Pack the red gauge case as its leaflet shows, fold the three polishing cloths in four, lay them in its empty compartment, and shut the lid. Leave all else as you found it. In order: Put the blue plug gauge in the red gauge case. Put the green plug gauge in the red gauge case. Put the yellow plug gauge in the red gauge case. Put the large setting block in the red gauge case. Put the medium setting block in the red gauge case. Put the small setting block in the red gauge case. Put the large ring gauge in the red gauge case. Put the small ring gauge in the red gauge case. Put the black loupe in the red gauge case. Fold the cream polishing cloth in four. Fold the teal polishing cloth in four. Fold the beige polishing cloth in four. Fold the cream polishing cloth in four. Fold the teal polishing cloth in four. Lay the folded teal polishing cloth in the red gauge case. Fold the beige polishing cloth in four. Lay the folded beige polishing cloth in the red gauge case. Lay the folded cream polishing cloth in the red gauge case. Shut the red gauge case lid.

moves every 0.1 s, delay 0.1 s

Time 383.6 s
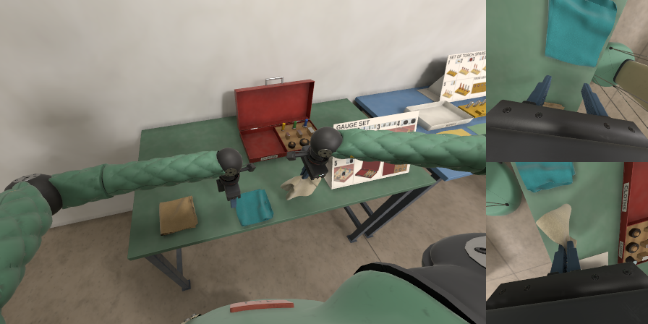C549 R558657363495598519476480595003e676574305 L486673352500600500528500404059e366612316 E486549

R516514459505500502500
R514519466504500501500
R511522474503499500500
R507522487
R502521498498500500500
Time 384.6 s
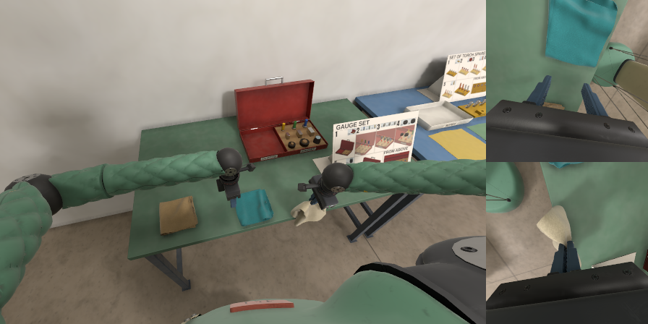C549 R565677353495599516475483595003e676578303 L486673352500600500528500404059e366612316 E486549

R495514517494500498500
R495514517494500498500
R495514516494500498500
R495512514495500498500
R496510512496500499500
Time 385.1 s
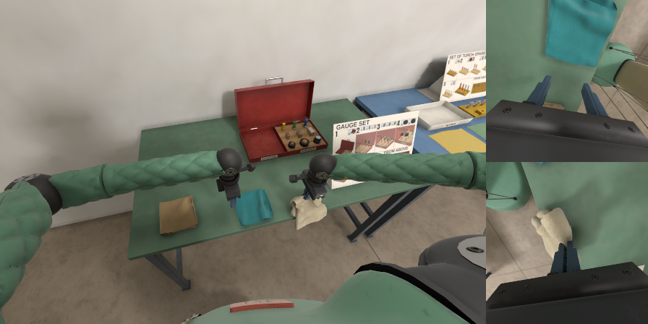C549 R562686363499600504475496597003e669586312 L486673352500600500528500404059e366612316 E486549

R497506508497500499500
R498503504
R499501501
R500499499500500500500
hold
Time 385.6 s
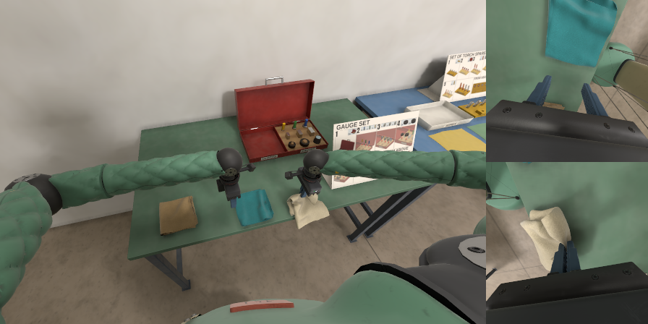C549 R562689366500600500475499597003e667588314 L486673352500600500528500404059e366612316 E486549

hold
R498500503498500499500
R497502507496500499500
R496504512495500499500
R495504515494500498500
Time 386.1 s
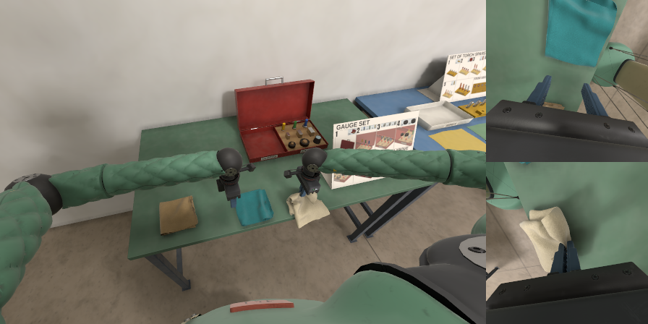C549 R561690369501600496475504597003e665591317 L486673352500600500528500404059e366612316 E486549

R495504517493501497500
R496504517493501498500
R496505515494500498500e483510518
R497505513494500498500
R498502510495500499500
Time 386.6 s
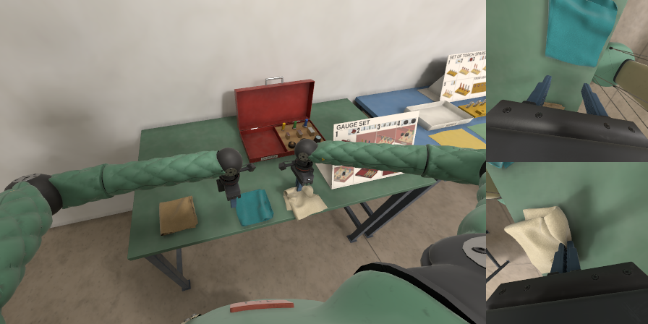C549 R559693377504599484476516596003e657596324 L486673352500600500528500404059e366612315 E486549

R498501506496500499500
R499500503
hold
hold
R499498499
hold
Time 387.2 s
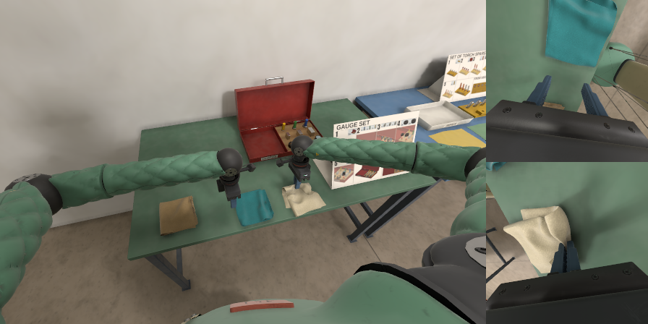C549 R559694380505598479476521595003e655597326 L487673352500600500528500404059e366612315 E486549

hold
R499499499
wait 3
R500498499500500500510
R500498500500500500512
hold
R499498500501499500514
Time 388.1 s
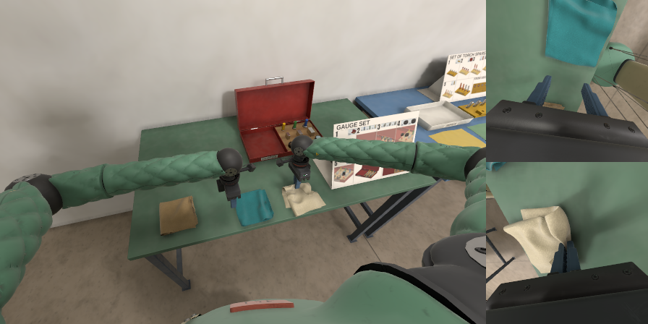C549 R559694381505598479476521595015e655597326 L487673352500600500528500404059e366612315 E486549

R499496500
R499493501
R499489502501500500500
R498485503502500501500
R498480502503500501500
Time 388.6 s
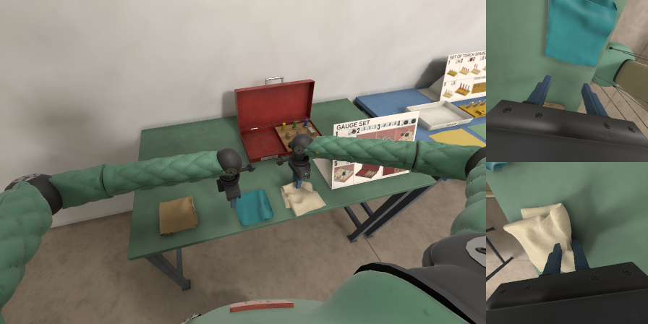C549 R558691382505598481475520595021e656596326 L487673352500600500528500404059e366612315 E486549

R498476499505500501503
R498469493507500501500
R498463488509500502500
R498467488508500502500
R498475490506500502500
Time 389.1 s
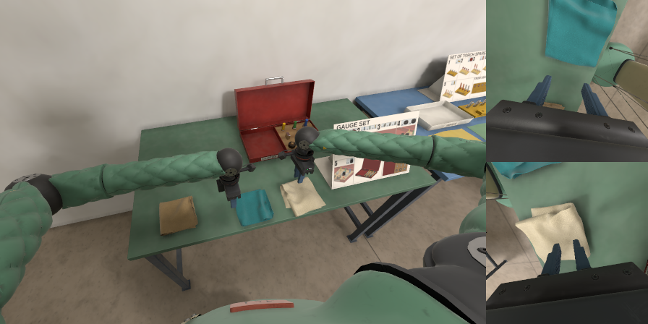C549 R558676379502600493475507596024e663588321 L487673352500600500528500404059e366612315 E486549

R498487494
hold
hold
hold
L499498498
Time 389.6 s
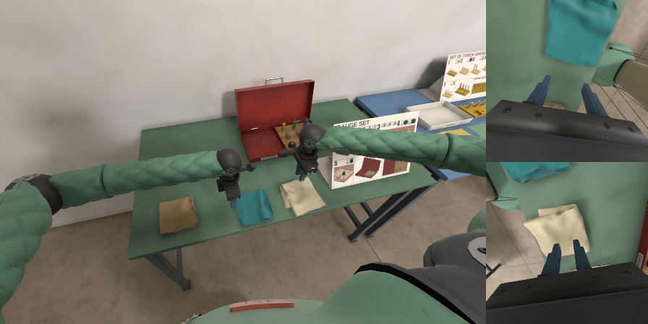C549 R557672378501600496475504597024e664587320 L486673352500600500528500404059e366612315 E486549

R497498497 L497498496 B501499499
R493498496 L494498493500499500500 B503497496
R489498495500499500500e492505509 L491499491 B506496493
R486499494500498500500e492505510 L488500490500498500500 B508495491
R483499493500497500500 L485500488 B510493490
